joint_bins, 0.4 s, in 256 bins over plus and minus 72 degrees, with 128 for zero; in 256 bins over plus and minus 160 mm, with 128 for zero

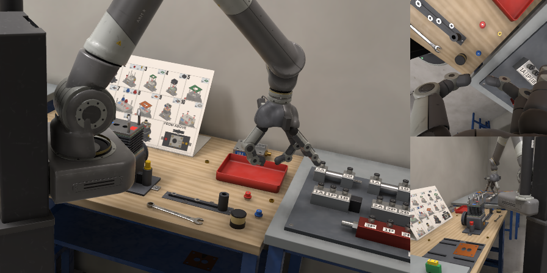R joints 3 22 -8 113 -11 54 -17, 537 -85 955, -1 -1 -100, 98 -18 -1, 28, tips 0 -27 158, 30 125 157, 0 24 160, -30 125 157. Torso joints 748. Base. Camera -321 -1184 1596, 47 79 -39, 88 -48 9

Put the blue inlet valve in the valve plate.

138 140 143 132 126 108 79 46 128 128 128 128 128 128 128 128 128 128 128 128 128 128 128 128
